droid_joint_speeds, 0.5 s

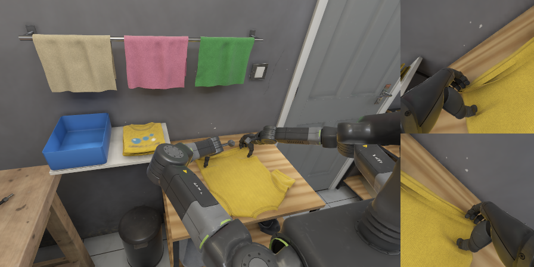R joints 98 22 -116 68 64 -39 59, 686 -122 18, 8 1 -100, 99 14 8, 58, tips 16 11 124, 21 81 126, 4 85 124, -13 80 122, -28 81 110. L joints 99 23 -116 77 54 -53 83, 659 128 18, 8 1 -100, -99 -14 -8, 54, tips 15 -11 124, 21 -80 126, 4 -79 125, -13 -80 122, -28 -81 110. Torso joints 234. Base. Camera -74 375 731, 78 -24 -58, -25 -97 6

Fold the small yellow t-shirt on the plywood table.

[-0.02, -0.05, 0.02, -0.13, 0.15, -0.01, -0.16, 0.49, -0.001, 0.051, 0.002, 0.000, -0.025, 0.000, 0.000, -0.016, 0.002, 0.000, -0.002, 0.000, -0.001, -0.004, -0.001, -0.01, -0.03, 0.02, -0.10, 0.09, 0.03, -0.11, 0.19, 0.002, 0.004, -0.001, 0.000, -0.002, 0.000, 0.000, -0.005, 0.000, 0.000, -0.003, 0.000, -0.002, -0.006, 0.000, 0.000, 0.000, 0.000, 0.000]
